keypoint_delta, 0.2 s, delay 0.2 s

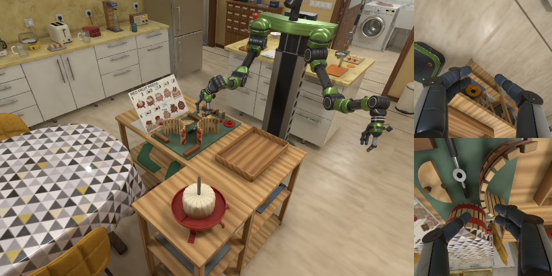R -12 899 1461, -23 94 -25, 74 -1 -67, 41, tips 0 -30 145, 12 28 146, -12 28 146. L 884 867 1109, 0 100 1, -10 1 -100, 40, tips 0 29 145, 12 -28 146, -12 -28 146. Base. Camera 1844, 1 60 80, 100 -2 0

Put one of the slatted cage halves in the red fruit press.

R499538497506500493490501508t500506500i500494500m500494500 L500500500500500495500500504t500500500i500500500m500500500
